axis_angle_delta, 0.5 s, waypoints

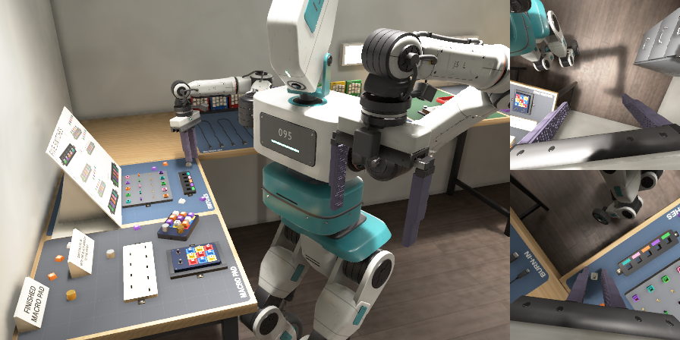R 88 -568 840, -4 9 -100, 92 39 0, 30. L 343 398 1126, 0 0 -100, 0 100 0, 128. Base. Camera 857 723 1492, -58 -69 -43, -76 65 -1

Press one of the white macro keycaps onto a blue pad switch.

right position: 0.3 -0.3 -0.9; rotation: -0.26 0.06 0.96 0.5; gripper: 2.5
left position: 0.0 0.0 0.0
base: 0.0 0.0 0.0
